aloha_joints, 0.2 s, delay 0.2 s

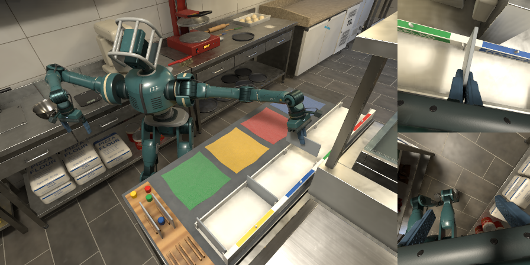R joints -6 111 22 129 -65 88 -136, 312 -322 184, 0 0 -100, 0 -100 0, 110. L joints 132 107 -101 70 -116 88 9, 258 792 148, 27 32 -91, 77 -64 0, 5. Torso joints 353. Base. Camera 1052 518 876, -73 -19 -65, -18 98 -9
[2.303, 1.866, -1.770, 1.226, -2.028, 1.538, 0.164, 0.05, -0.112, 1.935, 0.381, 2.246, -1.129, 1.537, -2.382, 1.00, 0.353, 0.000, 0.000, 0.000]

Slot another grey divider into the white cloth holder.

[2.281, 1.895, -1.823, 1.223, -2.001, 1.454, 0.165, 0.00, -0.111, 1.935, 0.380, 2.247, -1.129, 1.538, -2.382, 1.00, 0.353, 0.000, 0.000, 0.000]
